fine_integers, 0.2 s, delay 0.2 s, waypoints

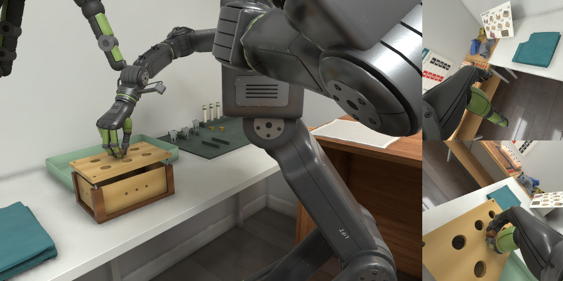R 405 46 904, 1 3 -100, 23 97 3, 9, tips 14 33 124, 23 58 125, 5 57 125, -10 43 56, -22 42 51. L 203 481 1174, -1 0 -100, -94 -34 1, 96, tips 15 12 123, 21 -106 124, 4 -106 125, -13 -107 122, -28 -104 102. Base. Camera -26 768 1192, 22 -92 -31, -97 -22 -3
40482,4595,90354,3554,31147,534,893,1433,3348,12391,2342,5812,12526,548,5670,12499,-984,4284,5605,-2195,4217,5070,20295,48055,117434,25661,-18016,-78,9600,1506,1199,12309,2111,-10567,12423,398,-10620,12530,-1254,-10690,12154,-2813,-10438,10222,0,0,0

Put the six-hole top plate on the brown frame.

40527,4596,89759,3553,31144,517,0,1579,4933,11867,2183,4854,12177,597,5006,12093,-1000,4266,5598,-2146,4176,5095,20271,48081,117428,25680,-18031,-70,9600,1502,1195,12310,2112,-10563,12425,398,-10616,12531,-1257,-10692,12153,-2815,-10435,10223,-2,22,4
